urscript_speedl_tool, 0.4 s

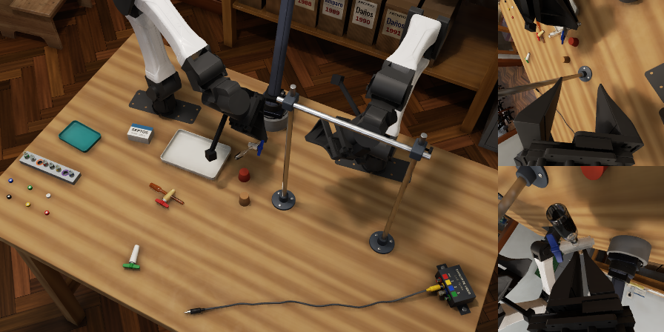R 28 1137 886, 72 68 12, -58 51 63, 8. L 157 1059 826, -62 79 -1, 75 60 28, 60. Camera 2013, 0 82 58, 100 0 0

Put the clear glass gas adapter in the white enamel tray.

speedl(in_tool([0.086, 0.145, -0.102, 0.15, 0.22, 0.95]), a=5) # right
rq_move(255) # right
speedl(in_tool([0.000, 0.001, -0.001, -0.01, 0.01, 0.00]), a=5) # left
rq_move(51) # left
